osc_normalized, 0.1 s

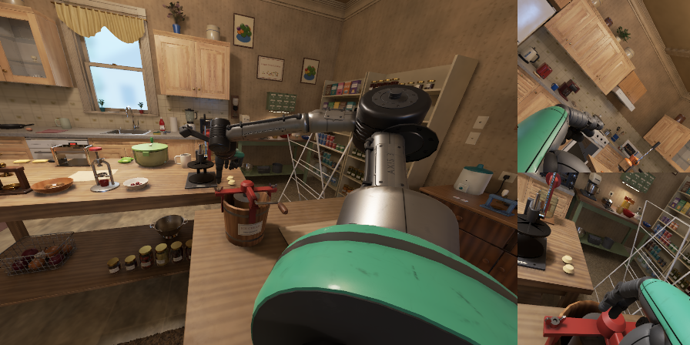R 456 -520 1164, 27 -18 -95, 29 -92 26, 71, tips 15 4 125, 23 89 125, 6 89 125, -10 40 66, -22 39 60. L 529 255 1245, 83 -54 9, -51 -82 -25, 96, tips 15 12 123, 21 -106 124, 4 -106 125, -13 -107 122, -28 -104 102. Base. Head -60 18. Camera 79 -81 1387, 45 -82 -35, -86 -50 7

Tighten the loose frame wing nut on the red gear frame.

[0.000, 0.000, 0.000, 0.000, 0.000, 0.000, -0.47, 0.000, 0.000, 0.000, 0.000, 0.000, 0.000, 0.000, 0.000, 0.000, 0.000, 0.000, 0.000, 0.000, 0.000, 0.000, 0.000, 0.000, 0.000, 0.000, 0.000, 0.000, -1.00, 0.000, 0.000, 0.000, 0.000, 0.000, 0.000, 0.000, 0.000, 0.000, 0.000, 0.000, 0.000, 0.000, 0.000, 0.000, 0.000, 0.000, 0.000, 0.000, 0.000]
